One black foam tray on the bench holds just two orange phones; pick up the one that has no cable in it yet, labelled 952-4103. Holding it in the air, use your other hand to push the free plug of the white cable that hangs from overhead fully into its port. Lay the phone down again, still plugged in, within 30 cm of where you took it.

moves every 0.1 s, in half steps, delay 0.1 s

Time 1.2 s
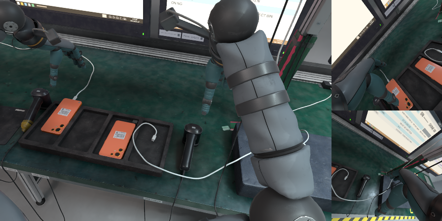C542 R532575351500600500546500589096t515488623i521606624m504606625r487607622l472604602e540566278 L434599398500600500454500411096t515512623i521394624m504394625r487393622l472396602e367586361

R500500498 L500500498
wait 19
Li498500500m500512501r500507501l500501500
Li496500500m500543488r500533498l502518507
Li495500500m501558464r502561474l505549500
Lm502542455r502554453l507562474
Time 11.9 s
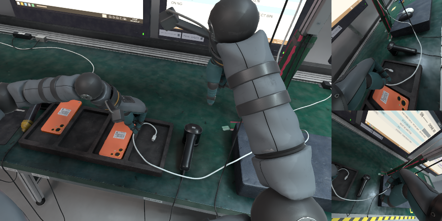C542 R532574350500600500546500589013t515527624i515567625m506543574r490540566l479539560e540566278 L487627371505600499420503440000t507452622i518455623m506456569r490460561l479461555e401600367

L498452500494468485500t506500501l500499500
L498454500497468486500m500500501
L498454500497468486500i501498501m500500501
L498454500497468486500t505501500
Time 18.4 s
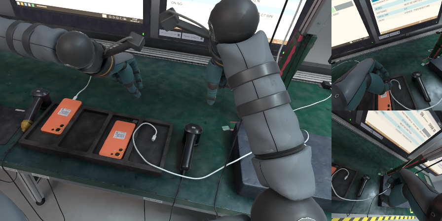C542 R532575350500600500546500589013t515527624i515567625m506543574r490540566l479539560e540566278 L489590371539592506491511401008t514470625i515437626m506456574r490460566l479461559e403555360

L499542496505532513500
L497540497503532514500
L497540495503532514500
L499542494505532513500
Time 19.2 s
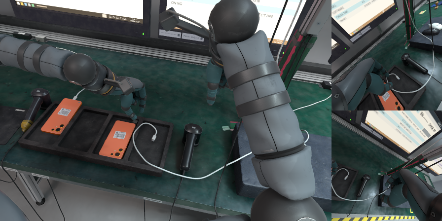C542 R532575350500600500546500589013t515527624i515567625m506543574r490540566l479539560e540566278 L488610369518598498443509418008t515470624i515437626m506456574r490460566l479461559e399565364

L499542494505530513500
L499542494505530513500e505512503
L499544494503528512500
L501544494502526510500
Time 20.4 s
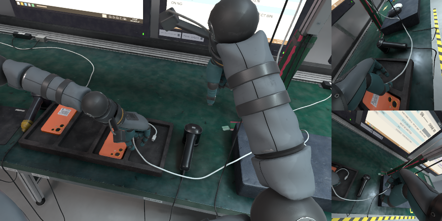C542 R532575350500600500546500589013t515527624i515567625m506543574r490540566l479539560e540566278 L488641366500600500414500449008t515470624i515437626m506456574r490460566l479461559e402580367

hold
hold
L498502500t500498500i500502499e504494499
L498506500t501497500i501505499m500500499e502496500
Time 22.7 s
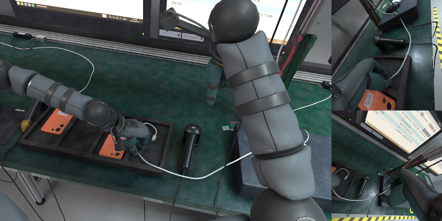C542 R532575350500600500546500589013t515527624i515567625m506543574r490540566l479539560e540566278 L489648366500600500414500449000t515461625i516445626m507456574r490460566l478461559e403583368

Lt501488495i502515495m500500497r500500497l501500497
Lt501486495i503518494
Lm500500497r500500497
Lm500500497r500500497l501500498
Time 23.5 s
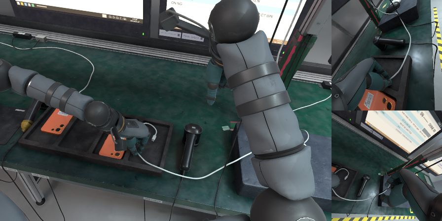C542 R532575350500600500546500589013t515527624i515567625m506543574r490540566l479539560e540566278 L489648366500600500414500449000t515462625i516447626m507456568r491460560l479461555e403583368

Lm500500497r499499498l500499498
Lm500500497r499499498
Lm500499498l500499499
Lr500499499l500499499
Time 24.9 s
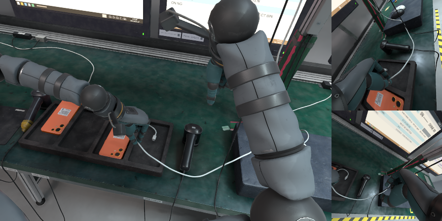C542 R532575350500600500546500589013t515527624i515567625m506543574r490540566l479539560e540566278 L488634368501600500415501447000t515462625i516447626m507455563r490457556l478458551e401576367

L497448503496478491500
L497450503497472488500
L497452503497468486500
L497454503494468485500
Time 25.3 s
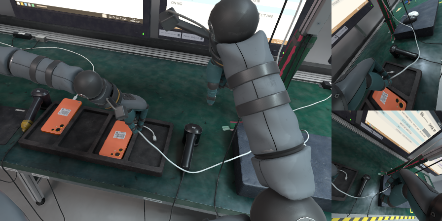C542 R532575350500600500546500589013t515527624i515567625m506543574r490540566l479539560e540566278 L488623369508600499425505434000t515462625i516447626m507455563r490457556l478458551e399571366

L497454503494468485500
L497454503497468486500
L496452501497468486500
L496452501497468486500
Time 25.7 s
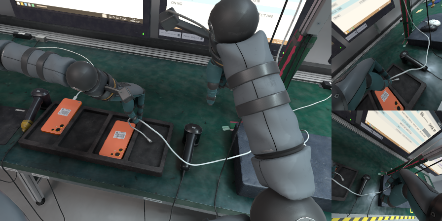C542 R532575350500600500546500589013t515527624i515567625m506543574r490540566l479539560e540566278 L488612370520598499445510417000t515462625i516447626m507455563r490457556l478458551e398567365

L498454500495468487500e510474491
L498454500494466485500
L496454501496466484500
L496454501497468486500
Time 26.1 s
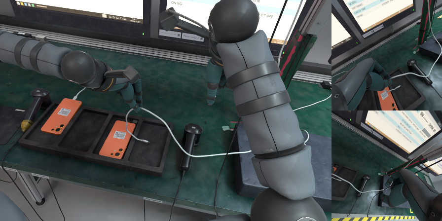C542 R532574350500600500546500589013t515527624i515567625m506543574r490540566l479539560e540566278 L489602370531595502469512406000t515462625i516447626m507455563r490457556l478458551e400562363

L497454503495468487500
L498452502494468485500
L496454501497468486500
L496454501497468486500
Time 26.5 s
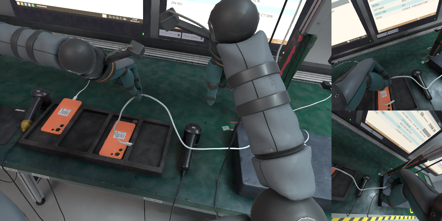C542 R532575350500600500546500589013t515527624i515567625m506543574r490540566l479539560e540566278 L489591371540591507495510401000t515462625i516447626m507455563r490457556l478458551e403557361

L498454500496468484500e521474483
L498454500496468484500
L498454500495468487500
L498454500495468487500
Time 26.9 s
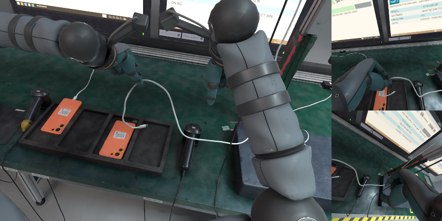C542 R532574350500600500546500589013t515527624i515567625m506543574r490540566l479539560e540566278 L489581372547587516521507402000t515462625i516447626m507455563r490457556l478458551e407552357

L496454501497468486500e523476476
L496454499496468484500e520466469
L498454500496468484500e521464465
L498452500497466486500e522466462
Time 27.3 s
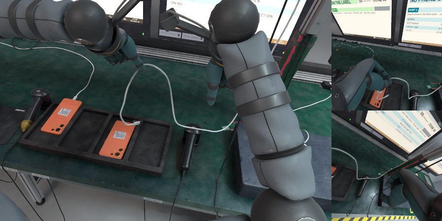C542 R532575350500600500546500589013t515527624i515567625m506543574r490540566l479539560e540566278 L489571373551582525545500411000t515462625i516447626m507455563r490457556l478458551e412545352

L498454500495468487500e524468460
L498454500494468485500e525472457
L496460501497472486500e525480464
L496472499498482492500e520490479
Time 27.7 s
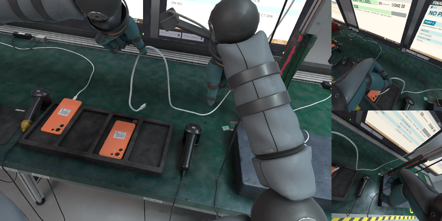C542 R532575350500600500546500589013t515527624i515567625m506543574r490540566l479539560e540566278 L490560373552578535565490425000t515462625i516447626m507455563r490457556l478458551e417538342

L496486499499490496500
hold
hold
hold
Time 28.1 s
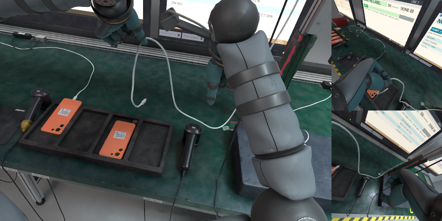C542 R532575350500600500546500589013t515527624i515567625m506543574r490540566l479539560e540566278 L489556374552576540572487432000t515462625i516447626m507455563r490457556l478458551e419536339

L498498498
hold
hold
hold
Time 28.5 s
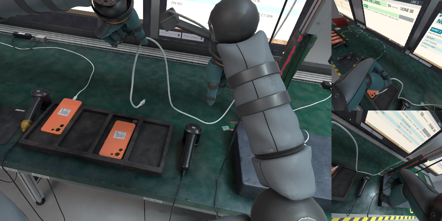C542 R532575350500600500546500589013t515527624i515567625m506543574r490540566l479539560e540566278 L490556374552576540572487431000t515462625i516447626m507455563r490457556l478458551e419536339

hold
hold
hold
hold
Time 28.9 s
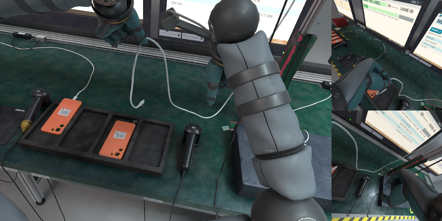C542 R532575350500600500546500589013t515527624i515567625m506543574r490540566l479539560e540566278 L490556374552576540572487431000t515462625i516447626m507455563r490457556l478458551e419536339

hold
hold
hold
hold
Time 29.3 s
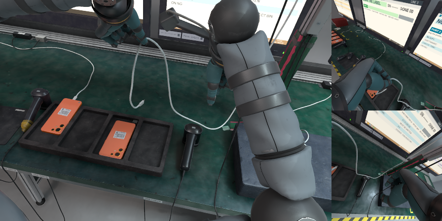C542 R532575350500600500546500589013t515527624i515567625m506543574r490540566l479539560e540566278 L490556374552576540572487431000t515462625i516447626m507455563r490457556l478458551e419536339

hold
hold
hold
hold
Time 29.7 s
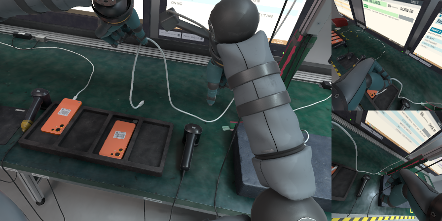C542 R532575350500600500546500589013t515527624i515567625m506543574r490540566l479539560e540566278 L490556374552576540572487431000t515462625i516447626m507455563r490457556l478458551e419536339

hold
hold
hold
hold
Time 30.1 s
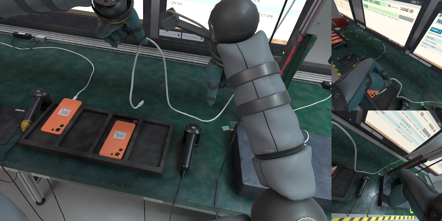C542 R532575350500600500546500589013t515527624i515567625m506543574r490540566l479539560e540566278 L490556374552576540572487431000t515462625i516447626m507455563r490457556l478458551e419536339

hold
hold
hold
hold
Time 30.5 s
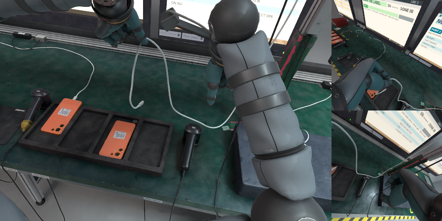C542 R532575350500600500546500589013t515527624i515567625m506543574r490540566l479539560e540566278 L490556374552576540572487431000t515462625i516447626m507455563r490457556l478458551e419536339

hold
hold
hold
hold
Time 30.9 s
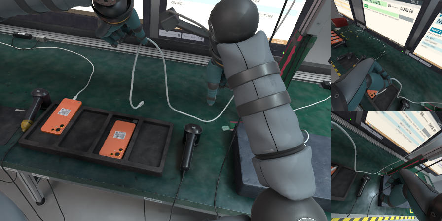C542 R532575350500600500546500589013t515527624i515567625m506543574r490540566l479539560e540566278 L490556374552576540572487431000t515462625i516447626m507455563r490457556l478458551e419536339

hold
hold
hold
hold
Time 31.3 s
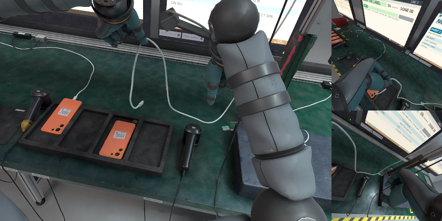C542 R532575350500600500546500589013t515527624i515567625m506543574r490540566l479539560e540566278 L490556374552576540572487431000t515462625i516447626m507455563r490457556l478458551e419536339

hold
hold
hold
hold
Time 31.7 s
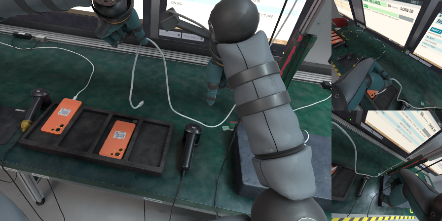C542 R532575350500600500546500589013t515527624i515567625m506543574r490540566l479539560e540566278 L490556374552576540572487431000t515462625i516447626m507455563r490457556l478458551e419536339

hold
hold
hold
hold
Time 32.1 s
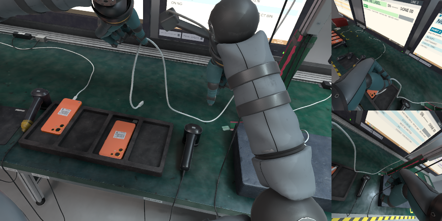C542 R532575350500600500546500589013t515527624i515567625m506543574r490540566l479539560e540566278 L490556374552576540572487431000t515462625i516447626m507455563r490457556l478458551e419536339

hold
hold
hold
hold
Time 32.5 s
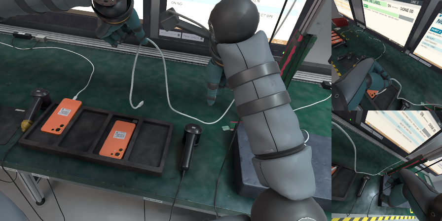C542 R532575350500600500546500589013t515527624i515567625m506543574r490540566l479539560e540566278 L490556374552576540572487431000t515462625i516447626m507455563r490457556l478458551e419536339

hold
hold
R492502500505506503500i500499500
R485506499510512506500t500501500i500497499
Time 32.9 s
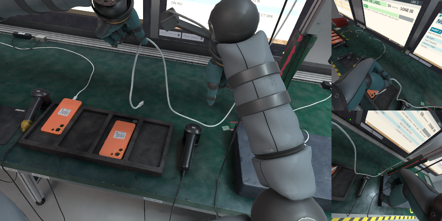C542 R532575350500600500546500589013t515527624i515567625m506543574r490540566l479539560e540566278 L490556374552576540572487431000t515462625i516447626m507455563r490457556l478458551e419536339

R480512501517516511500t500506499i501493498m500500498r500500498l500500499
R474516502522522514500t500500501i500499500m499500500r500499500l499500500
R471518500522524514500t500503500i500497500m500500499r500500499l500500499
R469518501520524514500t500499501i500503501m500500501r500500501l500500501
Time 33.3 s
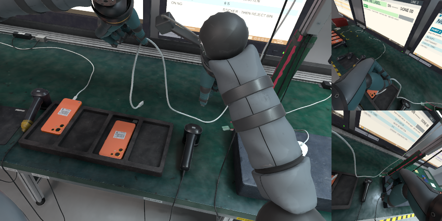C542 R528577351493599512557494582008t515530624i516562624m506543573r490540565l478539559e542569275 L490556374552576540572487431000t515462625i516447626m507455563r490457556l478458551e419536339

R472518502520524516500
R472518502522524515500
R471518500522524515500i499501500
R469518501522524515500
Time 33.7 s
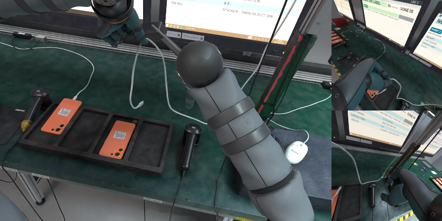C542 R522581352486594530572489568010t515529625i516565625m506543574r490540566l478539560e543573273 L490556374552576540572487431000t515462625i516447626m507455563r490457556l478458551e419536339

R472518502522526514500
R472520502522526514500
R469520501522524515500
R469520501520524516500
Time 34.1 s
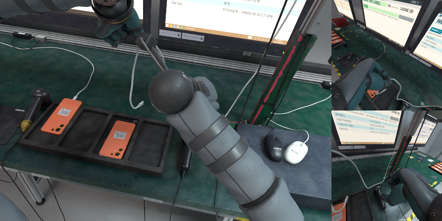C542 R516585353484586548585487551011t515529625i515565625m506543574r490540566l478539560e544576273 L490556374552576540572487431000t515462625i516447626m507455563r490457556l478458551e419536339

R470520503520526514500
R468522503522526514500
R468520503522524515500
R470520503522524515500e489506533
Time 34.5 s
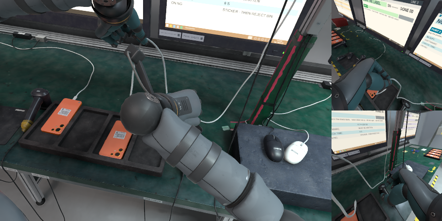C542 R510590355486575565594491532011t515529625i515565625m506543574r490540566l478539560e543579278 L490556374552576540572487431000t515462625i516447626m507455563r490457556l478458551e420536339

R470520503522524515500e483490535 L498500498
R468518503522524515500e482488539
R467518501522524514500e478492546
R468520503522526514500e475492551
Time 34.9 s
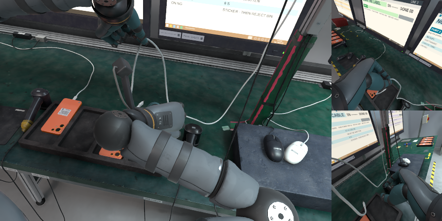C542 R504594356491561579599498513011t515529625i515565625m506543574r490540566l478539560e540578286 L490556374552576540572487431000t515462625i516447626m507455563r490457556l478458551e420536339

R468520503522526515500e465476551 L496500499500500498500
R468520503522524515500e459450544
R468520503520524516500e450438542
R468520503520526516500e440440544
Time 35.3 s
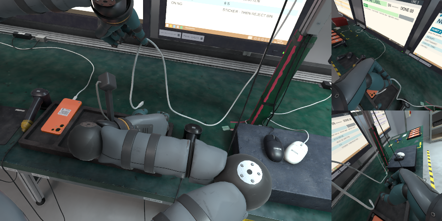C542 R498598357501546589599508495011t515529625i515565625m506543574r490540566l478539560e532572297 L490556374552576539572487431000t515462625i516447626m507455563r490457556l478458551e419536339

R468520503522526515500e435452546
R468520505522524515500e432464542 L498498498
R470520505522524515500e431474540
R470520503522524515500e430482536
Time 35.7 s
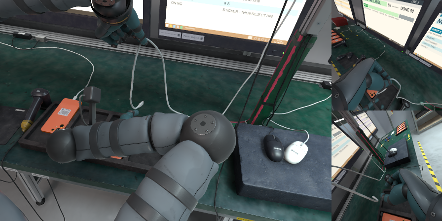C542 R491602359514532594595522478011t515529625i515565625m506543574r490540566l478539560e517561307 L489556374552576539572486431000t515462625i516447626m507455563r490457556l478458551e419536339

R470520505522524515500e436494533
R473518506520522514500e445506529
R480512513515518511500e464510521
R490506521510512508500e483514514
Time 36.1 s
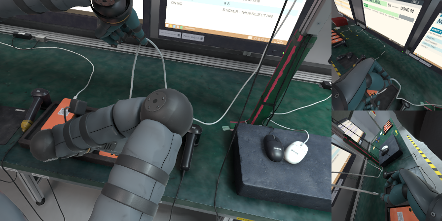C542 R486606361528519594587536467011t515529625i515565625m506543574r490540566l478539560e503559315 L489556374552576539572486431000t515462625i516447626m507455563r490457556l478458551e419536339

R500500529505506505500e502516508
R510496535e513516501
R513494532e514512499
R510494526e508504498
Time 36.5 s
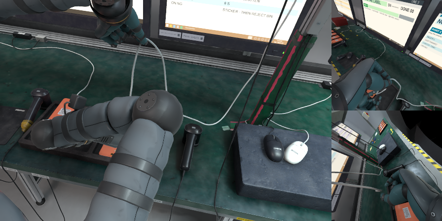C542 R486607367533515593583541463011t515529625i515565625m506543574r490540566l478539560e501562317 L489556374552576539572486431000t515462625i516447626m507455563r490457556l478458551e419536339

R506496519
R503496512
hold
hold
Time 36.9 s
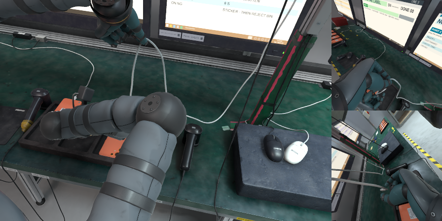C542 R488606372533516593583541463011t515529625i515565625m506543574r490540566l478539560e502563316 L489556374552576539572486431000t515462625i516447626m507455563r490457556l478458551e419536339

hold
hold
hold
R502500498
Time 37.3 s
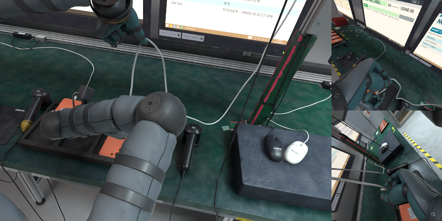C542 R488606372533516593583541463011t515529625i515565625m506543574r490540566l478539560e502563316 L489556374552576539572486431000t515462625i516447626m507455563r490457556l478458551e419536339

hold
hold
hold
hold
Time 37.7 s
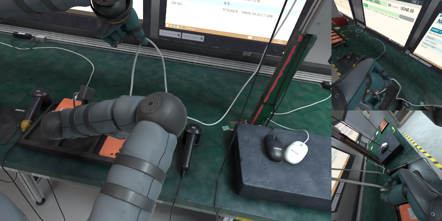C542 R488606372533516593583541463011t515529625i515565625m506543574r490540566l478539560e502563316 L489556374552576539572486431000t515462625i516447626m507455563r490457556l478458551e419536339

hold
hold
hold
hold
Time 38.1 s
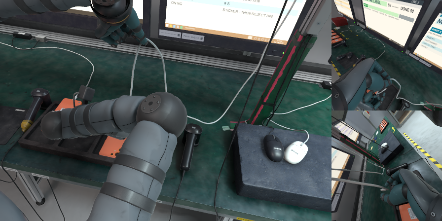C542 R488606372533516593583541463011t515529625i515565625m506543574r490540566l478539560e502563316 L489556374552576539572486431000t515462625i516447626m507455563r490457556l478458551e419536339

R502498500499500494500
R503498503495498487500e497508505
R503498505494498483500
R503500505494498483500e497514507
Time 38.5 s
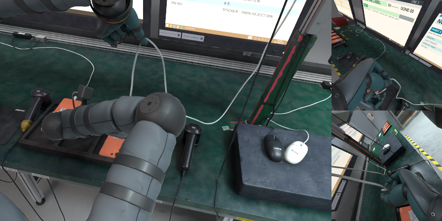C542 R489606373533516593586535463011t515529625i515565625m506543574r490540566l478539560e502563317 L489556374552576539572486431000t515462625i516447626m507455563r490457556l478458551e419536339

hold
hold
hold
Rt500504499i500498500
Rt500507499i501496500
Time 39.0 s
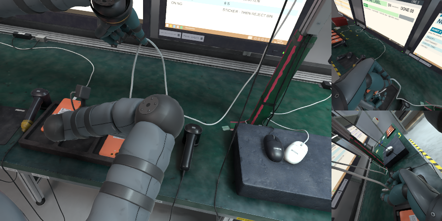C542 R489606374534516593588529463010t515529625i515565625m506543574r490540566l478539560e502565318 L489556374552576539572486431000t515462625i516447626m507455563r490457556l478458551e419536339

Rt500506500
Ri500496500
Rt500503500i500496500
Rt500504500i500496500
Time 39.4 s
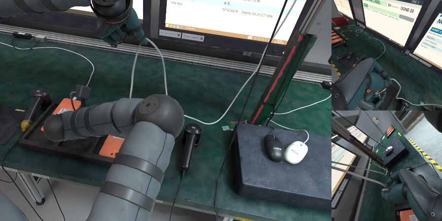C542 R489606374534516593588529463002t515535625i516561625m506543574r490540566l478539560e501565318 L489556374552576539572486431000t515462625i516447626m507455563r490457556l478458551e419536339

Rt500505500i501495500
Rt500504500i501496500
Rt500501500i500499500
Rt500505498i500495498m500500499r500500499l501500499
